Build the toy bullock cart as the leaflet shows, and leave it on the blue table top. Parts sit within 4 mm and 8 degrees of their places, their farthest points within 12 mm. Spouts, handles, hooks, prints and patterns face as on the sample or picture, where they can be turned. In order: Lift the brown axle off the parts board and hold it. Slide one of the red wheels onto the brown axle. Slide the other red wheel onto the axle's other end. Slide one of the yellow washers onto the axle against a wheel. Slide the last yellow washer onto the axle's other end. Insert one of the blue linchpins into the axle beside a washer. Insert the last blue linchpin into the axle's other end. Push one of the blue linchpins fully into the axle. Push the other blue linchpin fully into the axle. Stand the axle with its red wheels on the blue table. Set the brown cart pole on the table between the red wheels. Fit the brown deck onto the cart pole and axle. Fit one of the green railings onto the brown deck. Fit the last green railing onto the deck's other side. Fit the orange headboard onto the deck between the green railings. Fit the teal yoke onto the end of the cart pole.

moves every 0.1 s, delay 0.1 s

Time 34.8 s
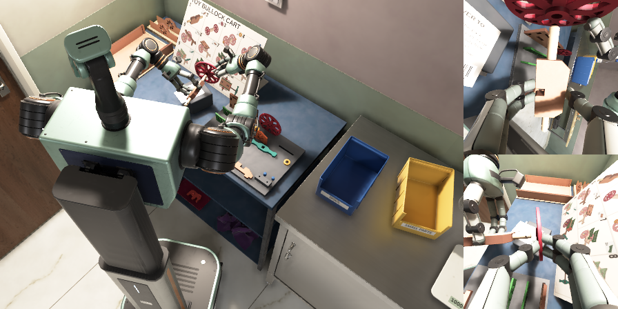C556 R489789542433563539547495588000t500491645i512508646m488508646e509760441 L464800524572561467555421474042t500545646i512486646m488486646e399758467

R495499490
R495499489500500499500
R495499490
R496499491
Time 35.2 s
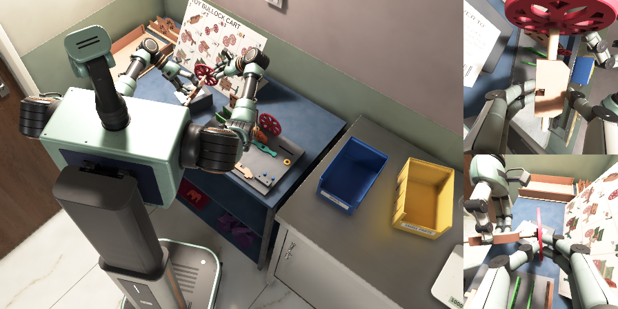C556 R487789538434564539547495588000t500491645i512508646m488508646e508763438 L464800524572561467555421474042t500545646i512486646m488486646e399758467

R498498494
hold
hold
hold
hold
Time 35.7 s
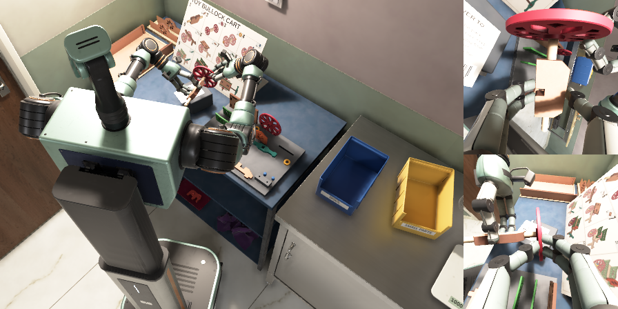C556 R486789536434564539547495588000t500491645i512508646m488508646e507765436 L464800524572561467555421474042t500545646i512486646m488486646e399758467

hold
hold
R500499499
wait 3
R498498493
R496498488
R494499486
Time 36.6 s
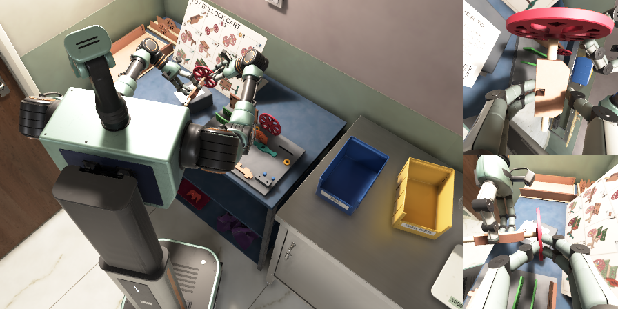C556 R486789536434564539547495588000t500491645i512508646m488508646e507766436 L464800524572561467555421474042t500545646i512486646m488486646e399758467

R495499488
R497499492
hold
hold
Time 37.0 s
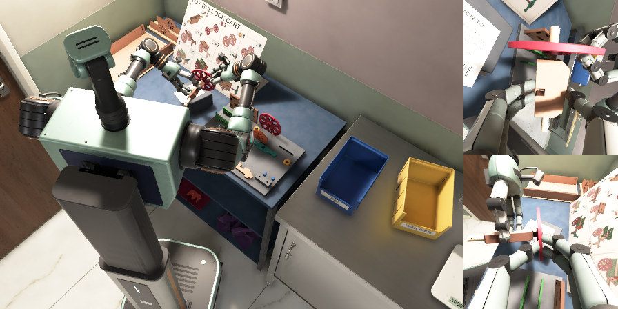C556 R484789531434564539547495588000t500491645i512508646m488508646e506769432 L464800524572561467555421474042t500545646i512486646m488486646e399758467

hold
R499498497t500515493i500487494m500487494
R498498496t500505498i500495498m500496498
R498499496t500499500i500501500m500501500
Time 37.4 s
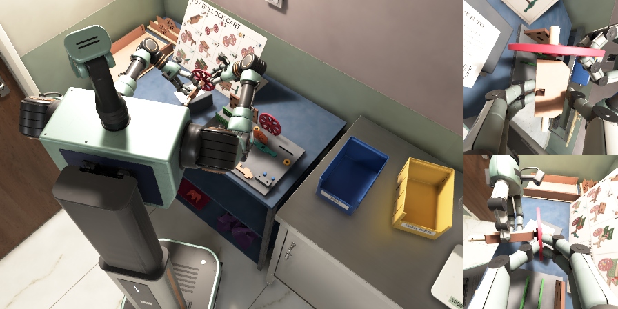C556 R484789531434564539547495588000t500491645i512508646m488508646e506769432 L464800524572561467555421474042t500545646i512486646m488486646e399758467

R500498497t500498500i500502500m500502500
R502497497t500497500i500503500m500503500
R504495496t500497500i500504500m500504500
R511490492t500489500i500511500m500511500
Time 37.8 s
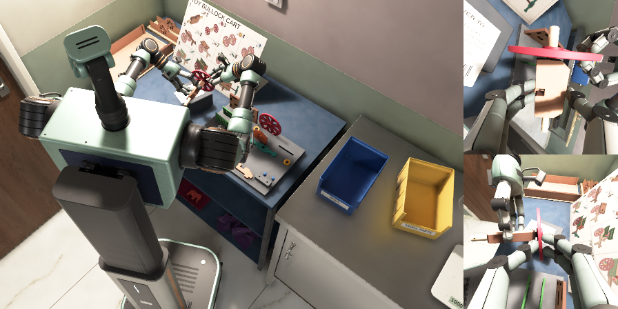C556 R484789530434564539547495588005t500488645i512510647m488510647e506769431 L464800524572561467555421474042t500545646i512486646m488486646e399758467

R519486488500501501500
R531492483500503502500i500508500m500508500
R541502479500505502500
R547509476500505502500
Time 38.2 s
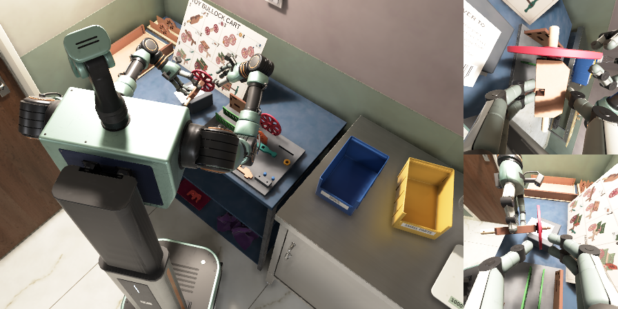C556 R493785526434563540549496587025t500478645i512520647m488520647e513770427 L464800524572561467555421474042t500545646i512486646m488486646e399758467

R548513476501504502500
R548516475501503502500
R546517476500503502500
R546518475500503501500
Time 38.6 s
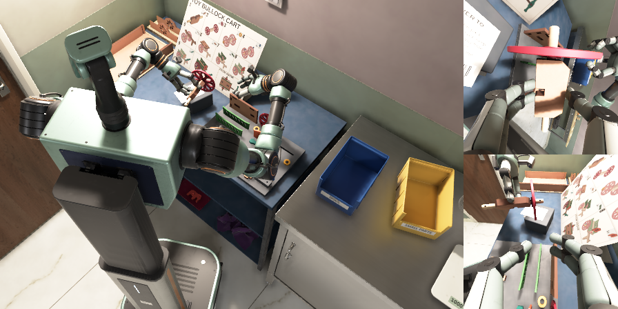C556 R513791516435561545554497584028t500477645i512522647m488522647e529771415 L464800524572561467555421474042t500545646i512486646m488486646e399758467

R545520474500503501500
R544521474500503501500
R544521474500503501500
R543522474500503501500
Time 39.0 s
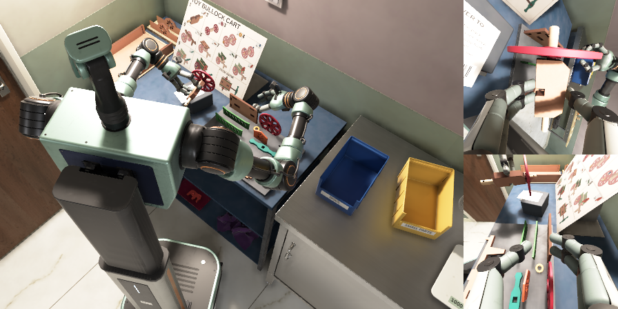C556 R533799505436560548558498581028t500477645i512522647m488522647e541768403 L464800524572561467555421474042t500545646i512486646m488486646e399758467

R542523474500503501500
R539524475501503501500
R535525477500504501500
R520521486500504501500
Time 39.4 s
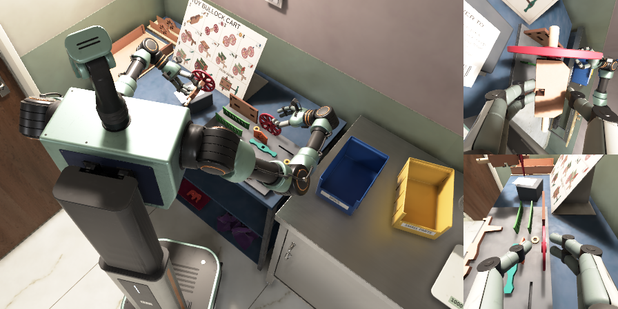C556 R552810494436558551562499579028t500477645i512522647m488522647e548764397 L464800524572561467555421474042t500545646i512486646m488486646e399758467

R505515496
R498507500500501500500
hold
hold
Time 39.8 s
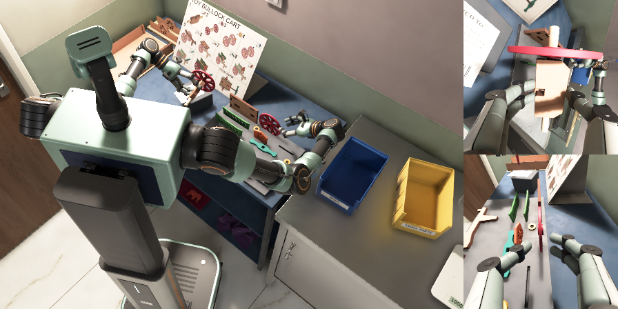C556 R558817491438557553565500576028t500477645i512522647m488522647e548763398 L464800524572561467555421474042t500545646i512486646m488486646e399758467

hold
R495502502t500504500i500495500m500496500
R490506506m500495500
R488507508t500504500i500495500m500495500
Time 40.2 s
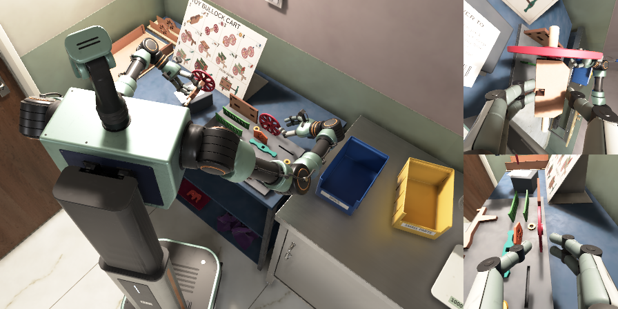C556 R557818492438557553565500576026t500478645i512521647m488521647e548764398 L464800524572561467555421474042t500545646i512486646m488486646e399758467

R489506507t500504500i500494500m500495500
R493503504t500504500i500495500m500495500
R497500500t500504500i500494500m500495500
Rt500504500i500494500m500495500
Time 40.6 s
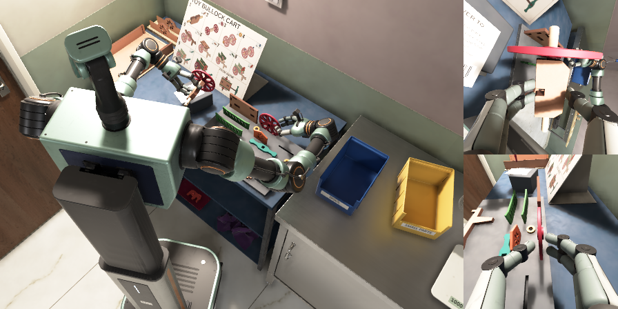C556 R553821495438557553565500576014t500483645i512514647m488515647e545765401 L464800524572561467555421474042t500545646i512486646m488486646e399758467

Rt500504500i500494500m500495500
Rt500504500i500494500m500495500
Rt500504500i500495500m500495500
Rt500499500i500499499m500495500
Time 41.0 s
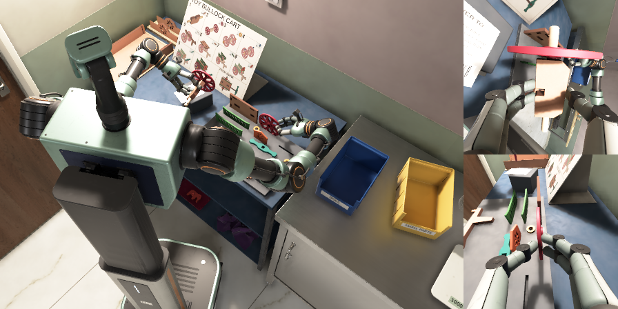C556 R554821495438557553565500576004t500488645i512508647m488510647e545765401 L464800524572561467555421474042t500545646i512486646m488486646e399758467

Rt500507497i500493497m500494498
Rt500516492i500487493m500489494
R499497499t500523488i500483492m500485492
R499491499i500484492
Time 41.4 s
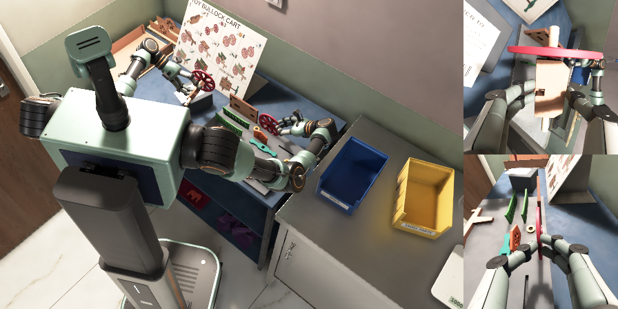C556 R554821495438557553565500576001t500488645i512506647m488507647e545765401 L464800524572561467555421474042t500545646i512486646m488486646e399758467

R499484499i500483492m500485492
R498481499
R498482499
R499489499
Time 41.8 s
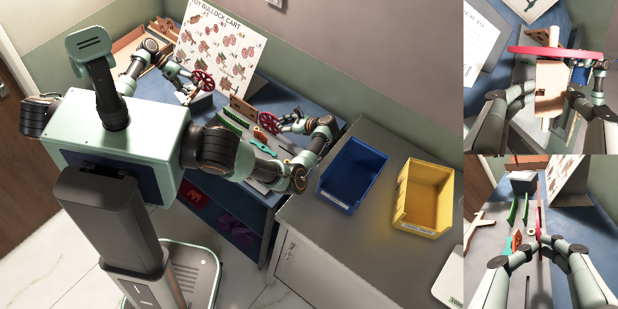C556 R554816495438557553565500576000t500490645i512506647m488507646e547765398 L464800524572561467555421474042t500545646i512486646m488486646e399758467

R499495499
hold
hold
hold
hold
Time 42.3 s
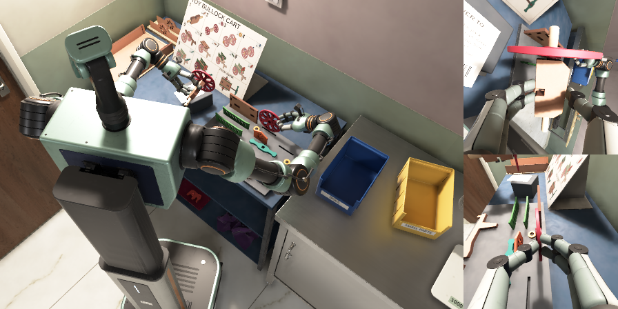C556 R554813495438557553565500576000t500490645i512506647m488507646e547764397 L464800524572561467555421474042t500545646i512486646m488486646e399758467

R498498499
hold
R498499499
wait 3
R498488498
R498477498
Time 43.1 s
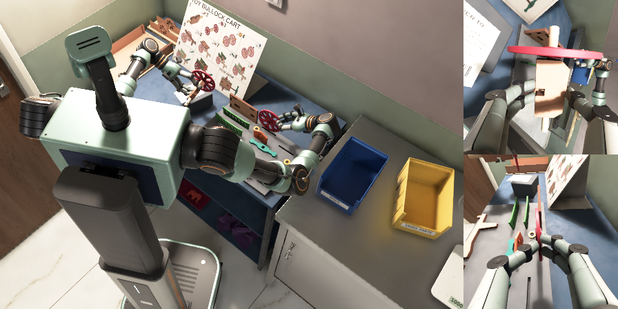C556 R553813495438557553565500576000t500490645i512506647m488507646e547764397 L464800524572561467555421474042t500545646i512486646m488486646e399758467

R495463496500499500500
R490453493501497501500
R483451489501496501500
R475453486501496502500
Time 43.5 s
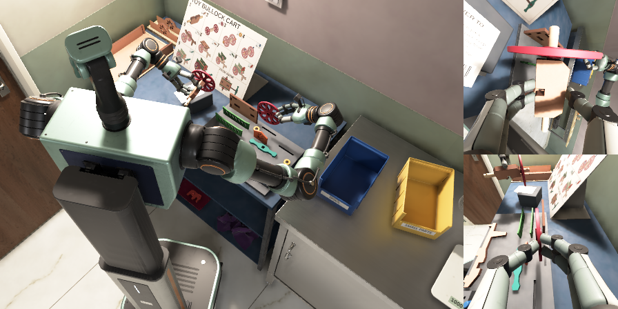C556 R551797493436557552563499578000t500490645i512506647m488507646e552761392 L464800524572561467555421474042t500545646i512486646m488486646e399758467

R464460482502495502500
R456469480502494502500
R451478480502494502500
R448486481502495502500
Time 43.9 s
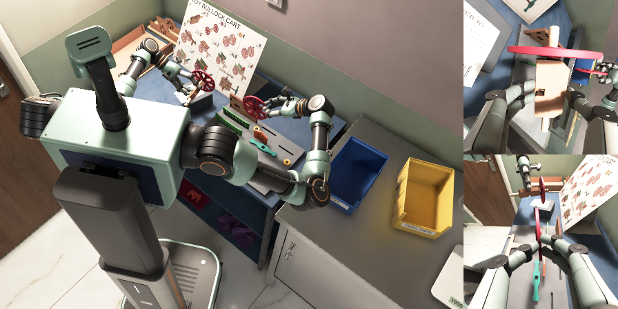C556 R535782486431555548557499582000t500490645i512506647m488507646e558754380 L464800524572561467555421474042t500545646i512486646m488486646e399758467

R446494484501495502500
R445499487501496502500
R444503491501496502500
R444507494501497501500
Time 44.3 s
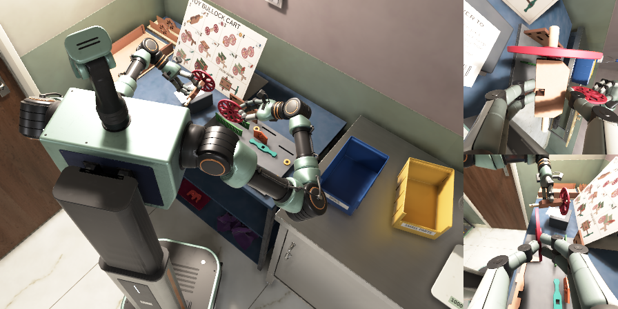C556 R512780480427552545552499585000t500490645i512506647m488507646e556757374 L464800524572561467555421474042t500545646i512486646m488486646e399758467

R444509499501497501500
R444511503501497501500
R446512508
R448512512500499500500
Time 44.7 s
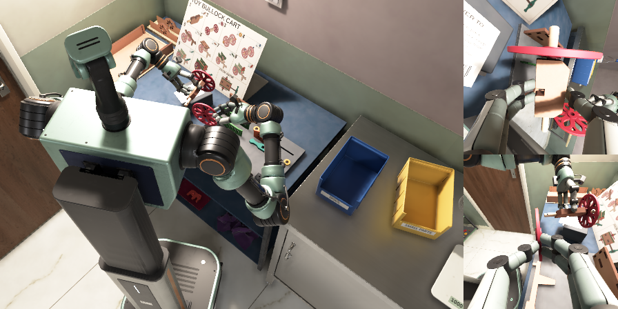C556 R488785480425550543548499587000t500490645i512506647m488507646e533776378 L464800524572561467555421474042t500545646i512486646m488486646e399758467

R453512517500499500500
R457512521
R472508521501499500500
R490503517
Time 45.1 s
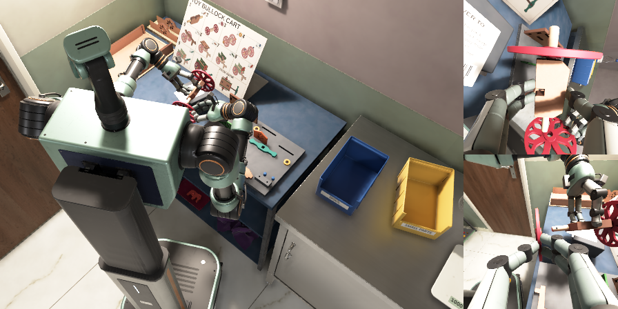C556 R468790489424550542547499588000t500490645i512506647m488507646e500786388 L464800524572561467555421474042t500545646i512486646m488486646e399758467

R500500510
hold
hold
hold
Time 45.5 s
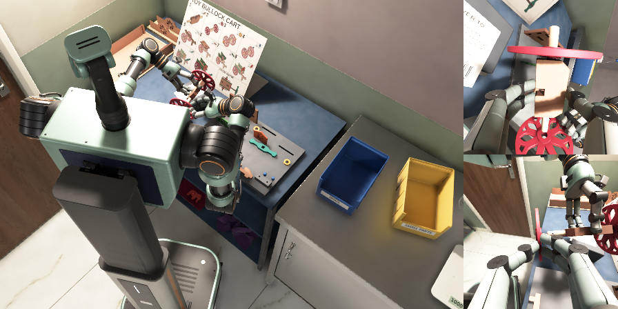C556 R468791493424550542547498588000t500490645i512506647m488507646e496785394 L464800524572561467555421474042t500545646i512486646m488486646e399758467

hold
hold
hold
hold
R501499499
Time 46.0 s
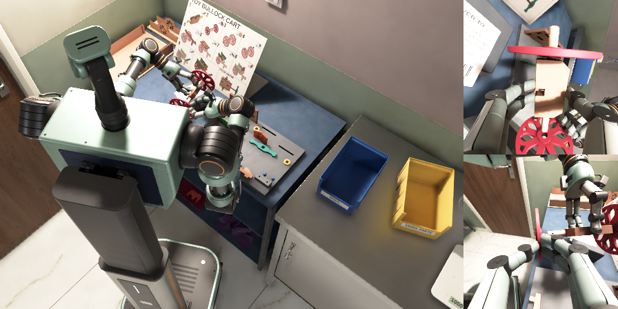C556 R468791492424550542547498588000t500490645i512506647m488507646e496786394 L464800524572561467555421475042t500545646i512486646m488486646e399758467

R501500499
hold
hold
hold
R501499503
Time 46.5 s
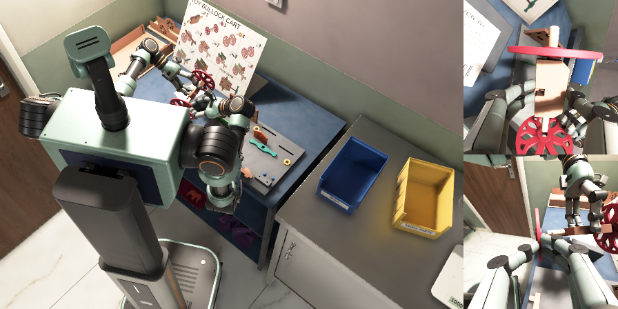C556 R468791493424550542547498588000t500490645i512506647m488507646e496785393 L464800524572561467555421474042t500545646i512486646m488486646e399758467

R503498507
R504498509
R504499508
R504499507
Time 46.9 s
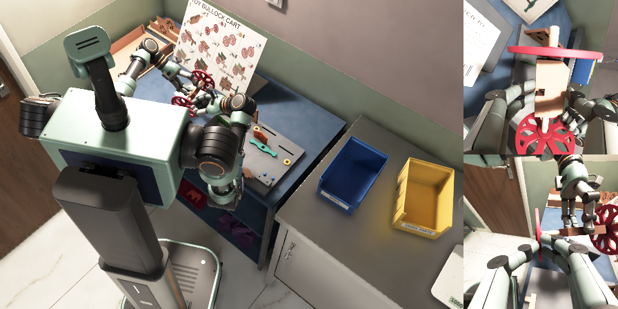C556 R469791496424550542547498588000t500490645i512506647m488507646e497785396 L464800524572561467555421474042t500545646i512486646m488486646e399758467

R503498506
R502499503
Ri500482491m500485493
hold
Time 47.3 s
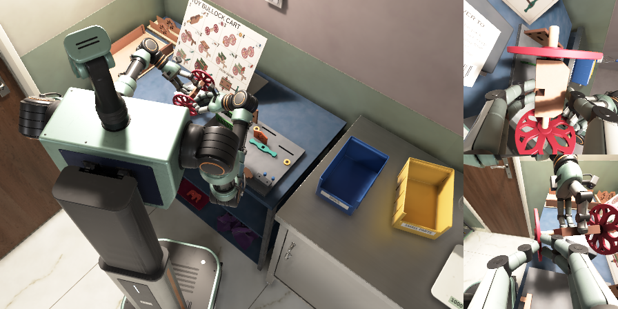C556 R471791498424550542547498588000t500490645i512506647m488507646e499785399 L464800524572561467555421475042t500545646i512486646m488486646e399758467

hold
R501498504500501500500
R504498509
R505499511
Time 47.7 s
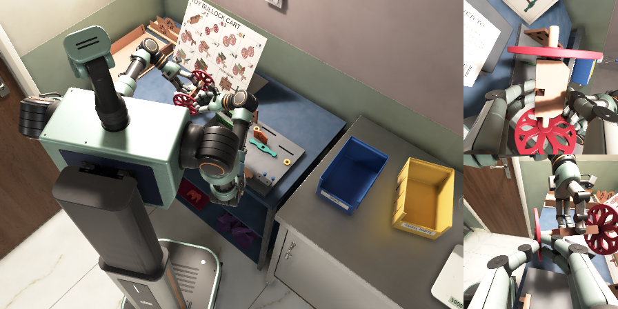C556 R471791500424550542548498588000t500490645i512506647m488507646e499784399 L464800524572561467555421475042t500545646i512486646m488486646e399758467

R505499509
R503498506
hold
hold
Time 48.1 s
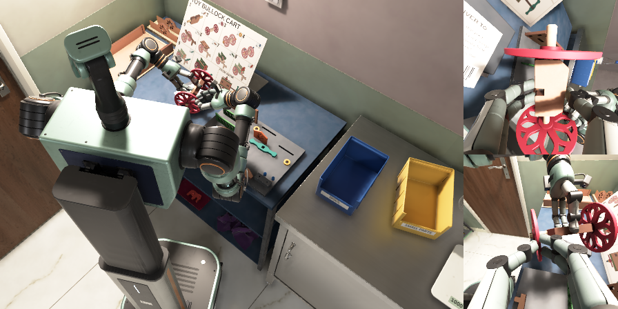C556 R473791503424550541547499588000t500489645i512505647m488506646e501783403 L464800525572561468556421475042t500544646i512485646m488486646e399758467

R500499503t500516493i500488494m500489495
R501500504t500506498i500496498m500496498
R501499504t500499500i500501500m500501500
R501499504t500499500i500503500m500503500
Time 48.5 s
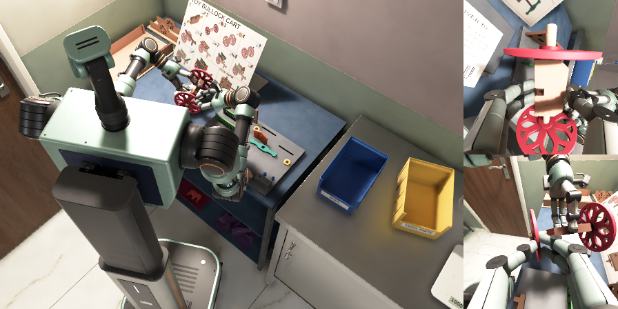C556 R473791503424550541547499588002t500487646i512505646m488506646e501783403 L464800525572561468556421475042t500544646i512485646m488485646e399758467

R501499502t500499499i500505500m500505500
R502498500t500500498i500505500m500505500
R506494497t500496498i500512500m500510500
R511490494m500509501
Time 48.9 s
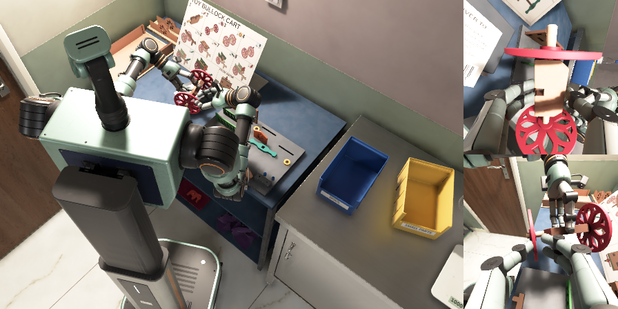C556 R474791503424550542547498588013t500479646i512509646m488511646e502783404 L464800524572561467556421475042t500544646i512485646m488485646e399758467

R516485492t500497499
R516481493t500500501
R506484496t500503501
R494491499
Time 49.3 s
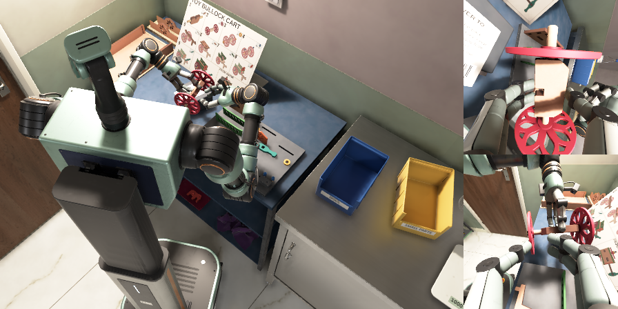C556 R480784501424550542548498588024t500478645i512519646m488518647e510782403 L464800524572561467555421475042t500544646i512485646m488485646e399758467

R492496500
hold
hold
hold
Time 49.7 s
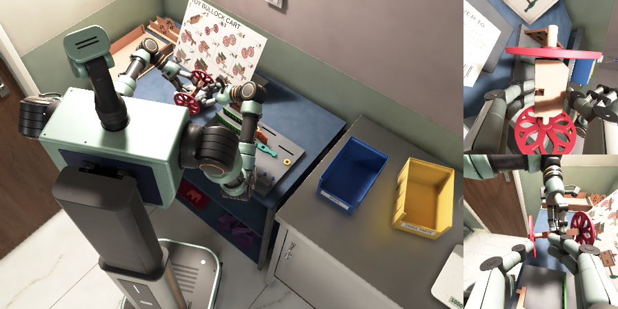C556 R478783501424550542548498588021t500480646i512519646m488518647e508782403 L464800524572561467555421474042t500544646i512485646m488485646e399758467

R500499499t500499500m500501500
Rt500492503i500508503m500509503
Rt500477505i500523505m500526505
Rt500461503i500543502m500541502
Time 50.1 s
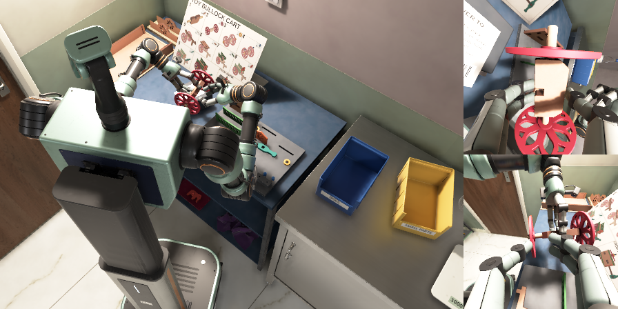C556 R478783501424550542548498588031t500475647i512523648m488523649e508782403 L464800524572561467555421474042t500544646i512485646m488485646e399758467

Rt500458498i500545498m500541498
Rt500468495i500532495m500530495
Rt500482496i500517496m500518496
Rt500492498
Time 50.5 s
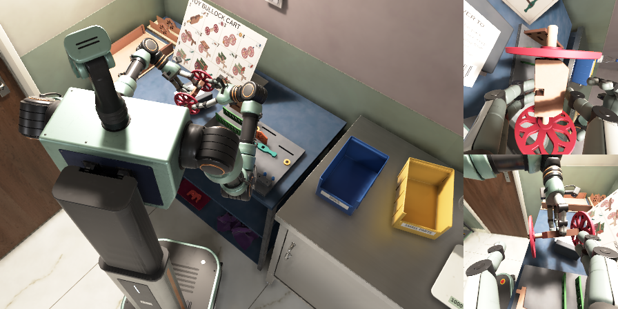C556 R478783501424550542548498588121t500430647i512570648m488568648e508782403 L464800524572561467555421474042t500544646i512485646m488485646e399758467

Rt500496499
R500499498t500503499i500496499m500497499 L499498499500499500500
R506502497499500497500t500511500i500488500m500488500 L499498498500497500500
R514506495498500495500t500511500i500489500 L498498498500495500500
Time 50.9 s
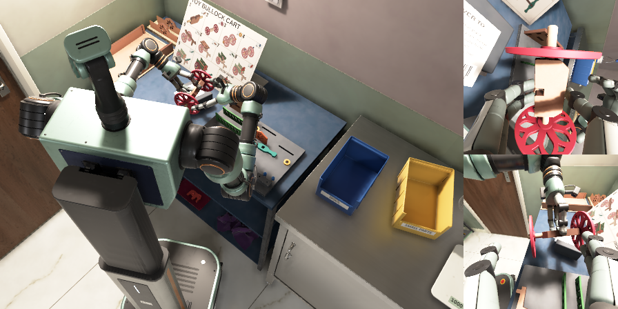C556 R479783501424550542548498588126t500428646i512571647m488571647e508782403 L464800524572561468556421475042t500544646i512485646m488485646e399758467

R525512491496499492500t500510500i500489500m500489500 L498498498500493500500
R535518487494499490500t500507499i500489499m500489499 L497498500500490500500
R541521485494500488500t500506500i500489500m500489500 L494498501500486500500
R542522483494500488500t500505500i500488500m500489500 L490496503500483500500
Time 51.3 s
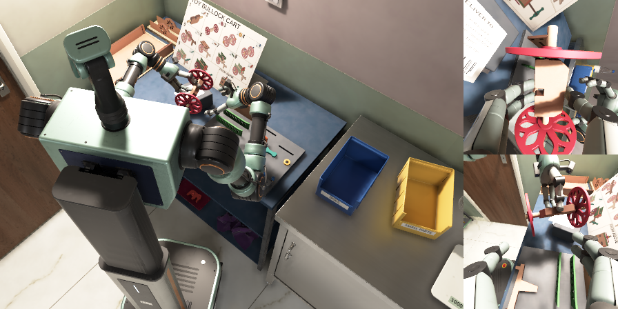C556 R491790497431562538547498588097t500441646i512555647m488555647e517781402 L463800524576561477559421482042t500544646i512485646m488485646e397763462

R541522482494499488500t500506500i500488497m500488497 L486495505500481500500
R541521482494500488500t500508499i500488493m500488493 L483494507500481500500
R541521482493500487500t500509500i500487487m500487488 L480494508500481501500
R541521482493500487500t500509498i500488487m500488487 L479493510500481501500
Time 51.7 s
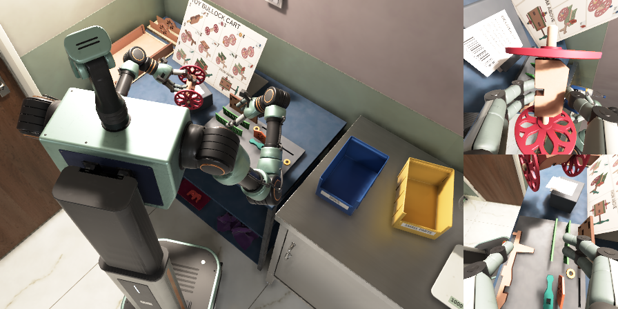C556 R510800490444577531546498589074t500449646i512540642m488540642e529777396 L457798528579562499562421499042t500544646i512485646m488485646e393772452

R541522481493499487500t500509495i500489491m500489491 L477493511500481500500
R541522480493499487500t500509491i500497496m500497495 L476492512500481500500
R540521479493500486500t500510488i500497499m500498499 L476492512500481500500
R539521479493500486500t500511489i500498500m500498500 L476492513500481501500
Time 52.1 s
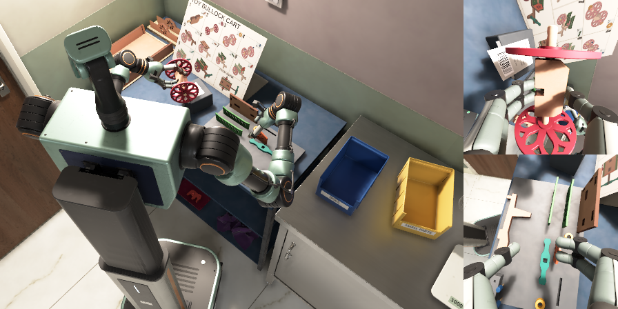C556 R529810481459589522545499589051t500461639i512529631m488529631e537773392 L447795534575562521560422517042t500544646i512485646m488485646e387777446

R539522478493500486500t500509493m500497500 L476492512500481501500
R538522478493500486500t500503501i500498499m500498499 L477492512500481500500
R537523478493499486500t500501503i500494498m500494498 L478494511500481500500
R536525477492499485500t500499499i500499500m500499500 L479493511500481500500
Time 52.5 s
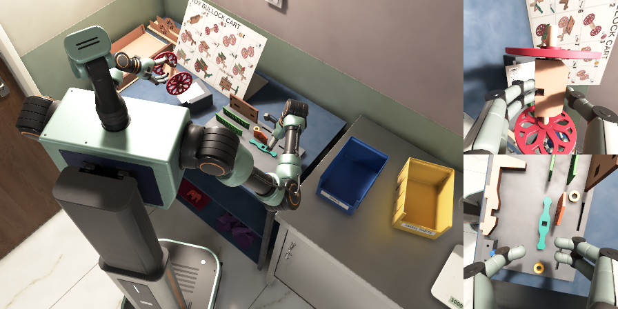C556 R548822471481598510544499590039t500470633i512525630m488526630e542770387 L436792541564563544552423536042t500544646i512485646m488485646e382779441

R531526478493500486500t500501497i500501501 L482494509500481501500
R526527481494500487500m500502501 L484494508500481501500
R516524488495500491500t500502499 L487495506500481500500
R505518495497500495500i500501500 L490496504500483500500
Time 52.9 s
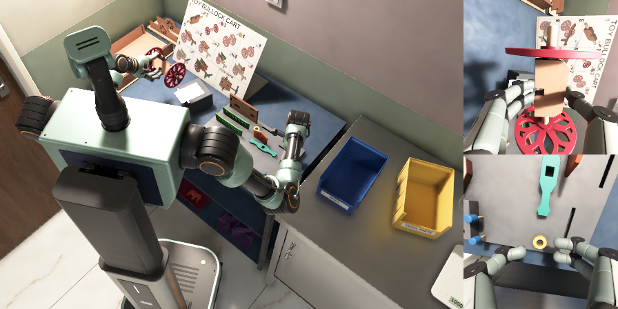C556 R560832463497600501544500590038t500471630i512526631m488526631e540771385 L429790545550564558542423548042t500544646i512485646m488485646e383781438

R500509499 L494497503500485500500
R499502499t500501500 L496498501500488501500
L498499499499492501500
L499498498500495500500
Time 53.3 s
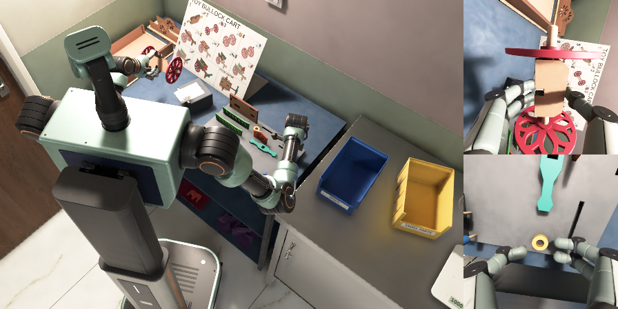C556 R560836463500600500544500590037t500472630i512527631m488526631e538773386 L427790546536565567531424557042t500544646i512485646m488485646e390781434

L499498499500497500500
hold
hold
hold
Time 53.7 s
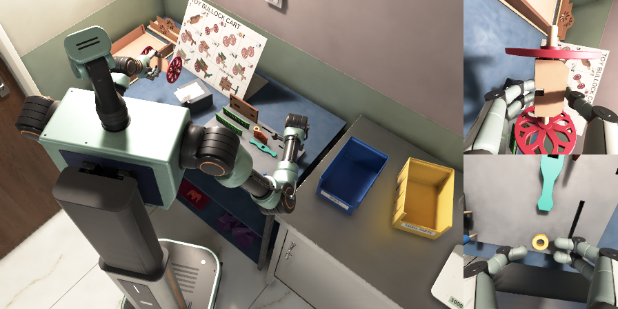C556 R560836463500600500544500590037t500472630i512527631m488526631e538773386 L427790546534565568530424558042t500544646i512485646m488485646e391781434

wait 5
R498498500
hold
hold
hold
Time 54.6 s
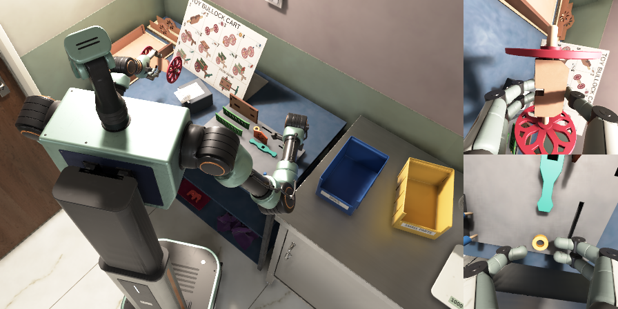C556 R560836463500600500544500590037t500472630i512527631m488526631e538773386 L427790546534565568530424558042t500544646i512485646m488485646e391781434

R499505499
R499510499
R499512499
R498510500
R498506499
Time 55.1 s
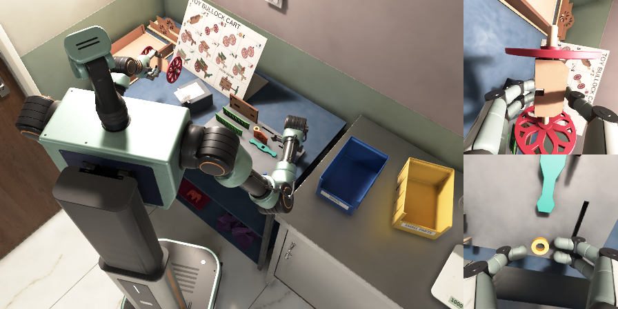C556 R560840463500600500544500590037t500472630i512527631m488526631e536774387 L427790546534565568530424558042t500544646i512485646m488485646e391781434

hold
hold
Rt500505500i500495500m500495500
hold
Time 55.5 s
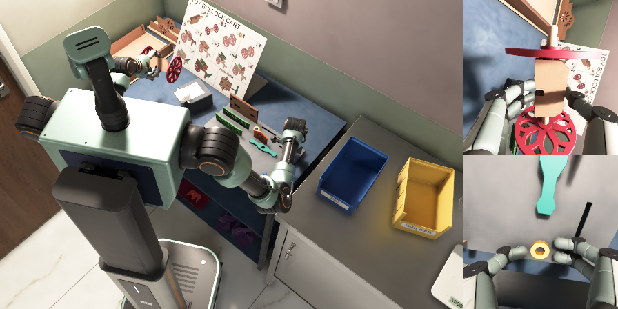C556 R560841463500600500544500590036t500473630i512526630m488526630e535775387 L427790546534565568530424558042t500544646i512485646m488485646e391781434

hold
Rt500503500i500496500m500496500
Ri500496500m500496500
Rt500502500i500496500m500496500
